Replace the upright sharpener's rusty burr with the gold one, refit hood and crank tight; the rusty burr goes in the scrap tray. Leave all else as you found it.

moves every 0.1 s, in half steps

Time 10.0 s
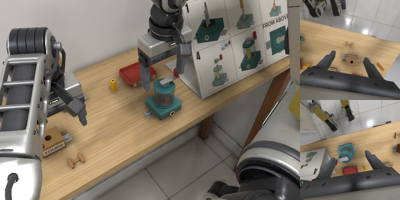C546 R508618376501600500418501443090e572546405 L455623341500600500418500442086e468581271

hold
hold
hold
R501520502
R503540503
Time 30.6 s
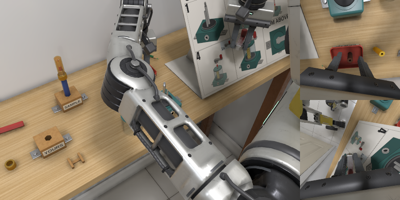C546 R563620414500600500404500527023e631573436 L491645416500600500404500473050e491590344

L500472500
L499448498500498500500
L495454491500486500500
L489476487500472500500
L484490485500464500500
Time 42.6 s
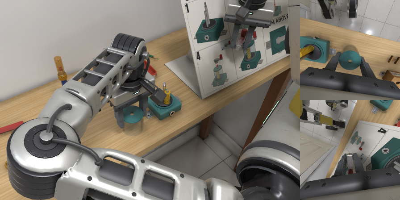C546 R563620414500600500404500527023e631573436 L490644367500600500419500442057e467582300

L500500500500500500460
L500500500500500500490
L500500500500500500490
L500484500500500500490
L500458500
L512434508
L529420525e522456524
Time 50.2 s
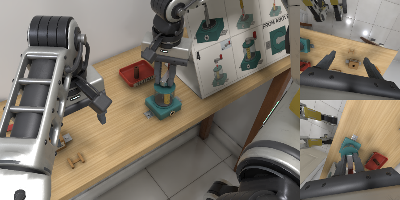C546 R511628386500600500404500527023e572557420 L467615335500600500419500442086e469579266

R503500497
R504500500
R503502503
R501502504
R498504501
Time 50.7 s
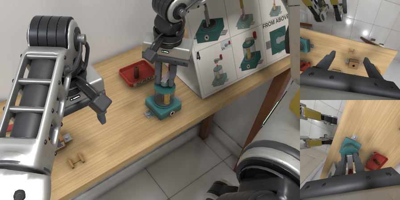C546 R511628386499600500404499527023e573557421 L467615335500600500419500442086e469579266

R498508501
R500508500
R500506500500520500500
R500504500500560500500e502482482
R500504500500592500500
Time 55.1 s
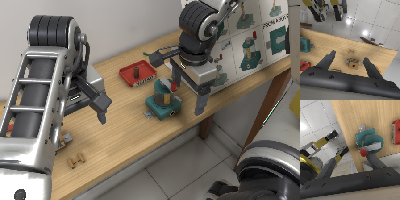C546 R523629370500600501452499588091e577545408 L467615335500600500419500442086e469579266

R429500482
R429500521
R449500552
R472500566e507514529
R519502572e536502540
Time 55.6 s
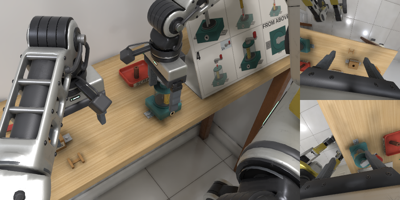C546 R509629376500600500452500588090e569550408 L467615335500600500419500442086e469579266

R553500555e555492539
R573500517e559484525
R571500479e546480504
R550498447e518478480
R518498429
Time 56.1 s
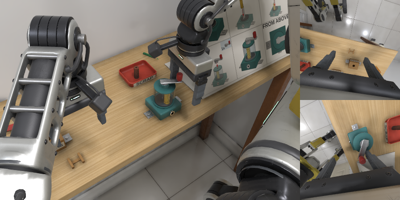C546 R524629377499600500451499587091e581545412 L467615335500600500419500442086e469579266

R479500429
R447500450
R430500484
R428500519
R449502552
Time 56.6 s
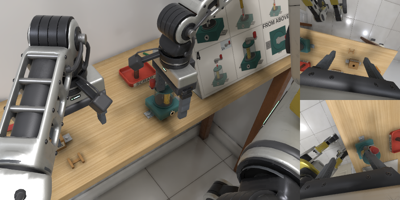C546 R512628369500600500452500588090e569548405 L467614335500600500419500442086e469579266

R477506569e505516530
R513502568e531504535
R536500550e542496531
R539500528
R530500510
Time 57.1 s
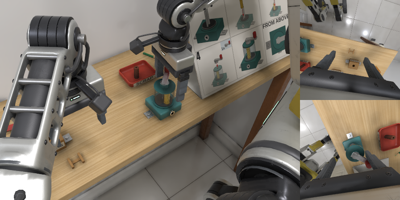C546 R514629383500600500451500587091e575549413 L467615335500600500419500442086e469579266

hold
R504500500
hold
hold
R504500500
R508500499
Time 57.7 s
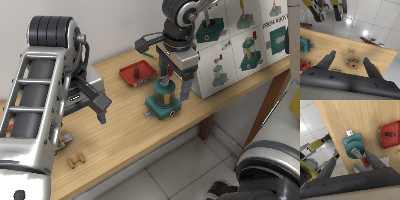C546 R516629383500600500451500587091e577548414 L467615335500600500419500442086e469579266

R513500499499500498500
R515500499
R514500497
R514500497
R515500494
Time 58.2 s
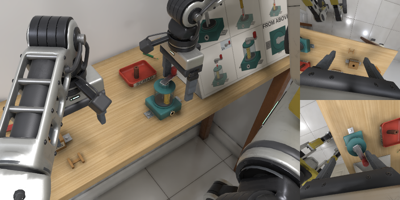C546 R519629383500600500450500587091e579548414 L467615335500600500419500442086e469579266

R515500494
R515500494
R516500492
R515500490
R517500489
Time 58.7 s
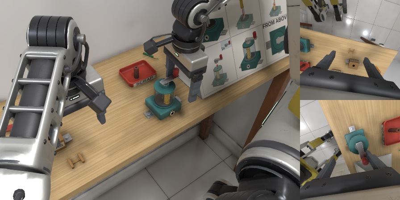C546 R521629382499600500450499587092e580547414 L467615335500600500419500442086e469579266

R517500487
R518500485
R517500483
R518500480
R517500478
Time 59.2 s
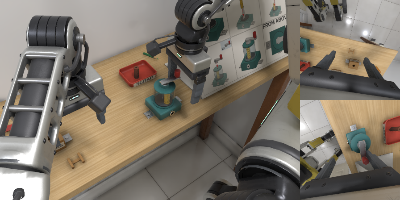C546 R522629381499600501450499587094e581547414 L466615336500600500419500442086e469579266

R502498499500500500506
R502498499
hold
hold
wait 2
R495486510
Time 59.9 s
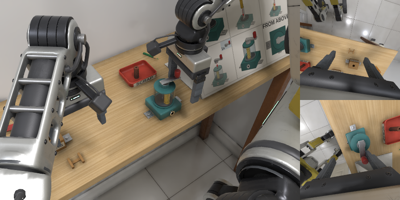C546 R522629381499600501450498587091e581547414 L467615335500600500419500442086e469579266

R491468523
R496436519
R512414504
R547418489e559474492
R575438478e573478496
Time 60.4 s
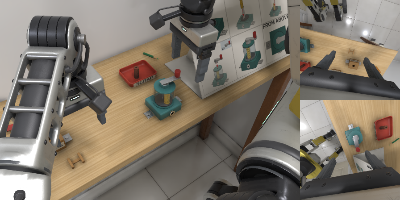C546 R526612383499600501450499587090e590544415 L467615335500600500419500442086e469579266

R575456478e562496511
R559468482e543506518
R533484492
hold
hold
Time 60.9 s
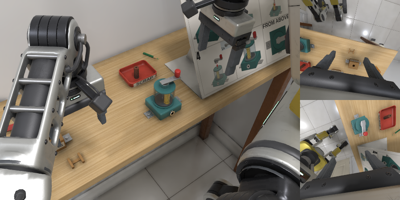C546 R539605380499600501450499587090e601544417 L467615335500600500419500442086e469579266

hold
hold
hold
hold
hold
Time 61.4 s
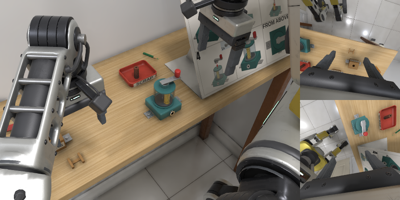C546 R538605380499600501450499587090e600544417 L467615335500600500419500442086e469579266

hold
hold
hold
hold
hold
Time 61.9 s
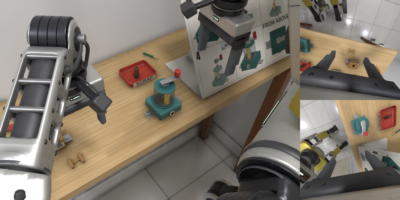C546 R538605380499600501450499587090e600544417 L467615335500600500419500442086e469579266

done
